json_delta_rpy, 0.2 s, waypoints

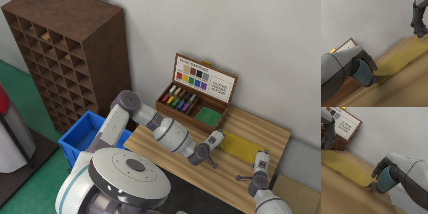R 798 -294 35, 58 8 -81, 81 9 58, 18, tips 22 39 153, 30 77 155, 6 78 155. L 797 -57 33, 57 0 -82, -82 11 -56, 19, tips 21 -39 153, 30 -78 155, 6 -77 154. Base. Camera -220 -305 1524, 54 34 -77, 52 -85 -1

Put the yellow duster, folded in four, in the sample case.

{"right": {"position": {"x": -7.3, "y": 0.0, "z": 2.6}, "thumb": {"thumb_x": 0.0, "thumb_y": 0.3, "thumb_z": -0.1}, "index": {"index_x": 0.1, "index_y": 0.4, "index_z": 0.1}, "middle": {"middle_x": 0.0, "middle_y": -0.2, "middle_z": -0.1}}, "left": {"position": {"x": -7.5, "y": -0.1, "z": 2.1}, "thumb": {"thumb_x": -0.1, "thumb_y": 0.0, "thumb_z": -0.2}, "index": {"index_x": 0.1, "index_y": 0.3, "index_z": -0.7}, "middle": {"middle_x": 0.0, "middle_y": -0.8, "middle_z": 0.2}}, "base": {"forward": -0.1, "left": 0.0, "turn_left": 0.0}}
